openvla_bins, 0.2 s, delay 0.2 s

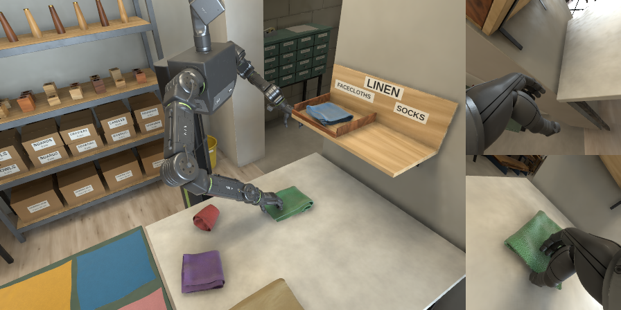R 162 226 1190, 22 75 62, 88 -43 20, 42, tips 12 12 104, 18 67 105, 3 67 105, -10 67 102, -24 69 92. L 315 -152 1455, 20 83 53, -88 -9 46, 60, tips 13 -3 104, 18 -76 105, 3 -75 105, -11 -76 102, -23 -77 91. Base. Camera 907, -8 -81 -58

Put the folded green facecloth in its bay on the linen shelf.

128 129 129 128 128 128 135 128 128 128 128 128 128 128 128 128 128 128 128 128 128 128 128 128 128 128 128 128 189 128 128 128 128 128 128 128 128 128 128 128 128 128 128 128 128 128 128
